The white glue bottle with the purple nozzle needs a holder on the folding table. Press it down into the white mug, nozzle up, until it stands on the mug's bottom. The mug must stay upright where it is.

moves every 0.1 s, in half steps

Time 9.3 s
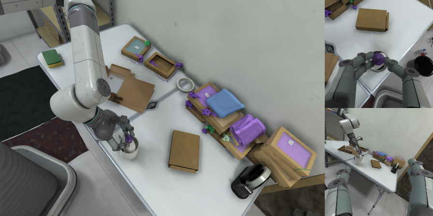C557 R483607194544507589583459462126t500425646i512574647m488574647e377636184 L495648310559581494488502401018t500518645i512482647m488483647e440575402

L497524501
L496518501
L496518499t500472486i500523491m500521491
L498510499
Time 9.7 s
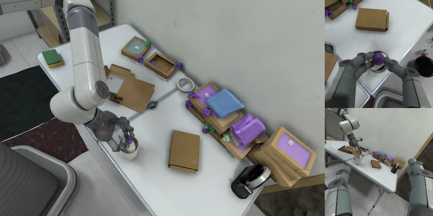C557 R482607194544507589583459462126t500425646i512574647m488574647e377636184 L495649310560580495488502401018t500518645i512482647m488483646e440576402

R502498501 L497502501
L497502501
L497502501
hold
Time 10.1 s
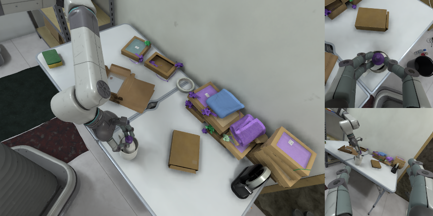C557 R483607194544507589583459462126t500425646i512574647m488574647e377636184 L495649310559581494488502401018t500517645i512481647m488483646e440576402

hold
L497500501t500479490i500518493m500517493
Lt500493497i500506498m500506498
L497498501t500501500i500499500m500499500
L497496501t500501500i500499500
L493488502t500501500i500498500m500498500
L487476502t500502500i500498500m500498500
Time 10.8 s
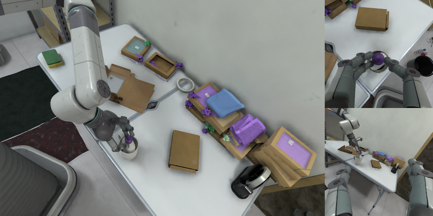C557 R483607194544507589583459462126t500425646i512574647m488574647e377636184 L495649310558581494488502401023t500520645i512479647m488481647e440576402

L474456501t500505500i500494500m500494500
L459440502t500512500i500490499m500489500
L441430505t500516500i500486499m500484500
L428426506t500518500i500483499m500482500
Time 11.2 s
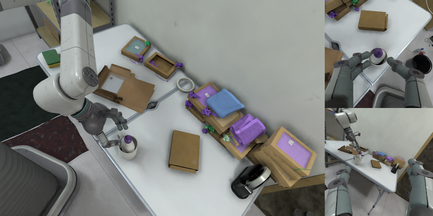C557 R483607194544507589583459462126t500425646i512574647m488574647e377636184 L487638311559581494488501401042t500530645i512471647m488472647e436572405

L434440506t500514500i500486500m500486500
L457464502m500491500
Li500496500
hold
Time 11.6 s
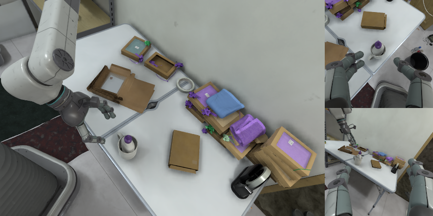C557 R483607194544507589583459462126t500425646i512574647m488574647e377636184 L478630312559581494488501401068t500543645i512458647m488458647e433569407

hold
L497498501
hold
hold
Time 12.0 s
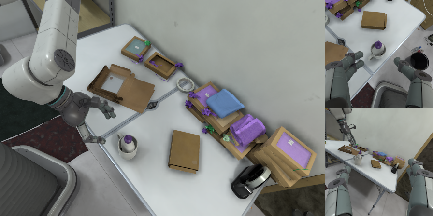C557 R483607194544507589583459462126t500425646i512574647m488574647e377636184 L478630312559581494488501401069t500543645i512457647m488458647e433569408

hold
hold
hold
hold
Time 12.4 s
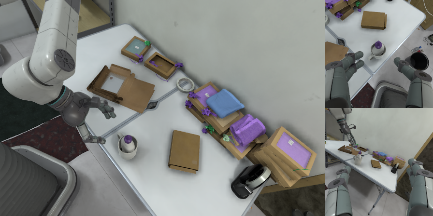C557 R483607194544507589583459462126t500425646i512574647m488574647e377636184 L478630312559581494488502401069t500543645i512457647m488458647e433569408

hold
hold
hold
hold
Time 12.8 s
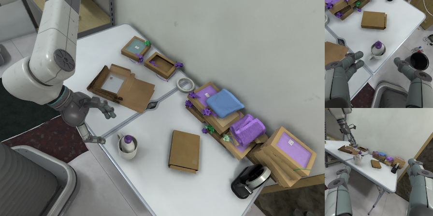C557 R483607194544507589583459462126t500425646i512574647m488574647e377636184 L478630312559581494488501401069t500543645i512457647m488458647e433569408

done
